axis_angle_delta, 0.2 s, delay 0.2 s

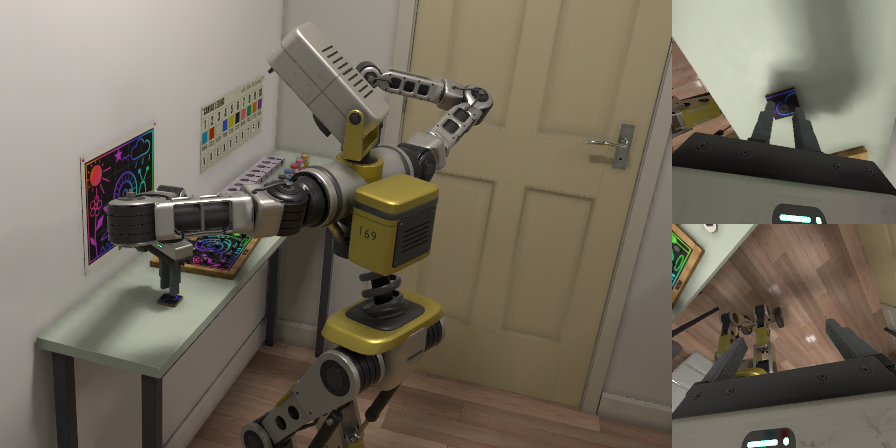R 269 -300 257, 0 0 -100, 0 -100 0, 110. L 323 281 40, 0 0 -100, 100 -9 0, 26. Base. Camera -942 1292 904, 57 -72 -39, -76 -65 9

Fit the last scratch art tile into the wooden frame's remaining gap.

right position: 0.0 0.0 0.0
left position: 0.0 0.0 -1.0; rotation: -0.02 -0.01 -1.00 0.1
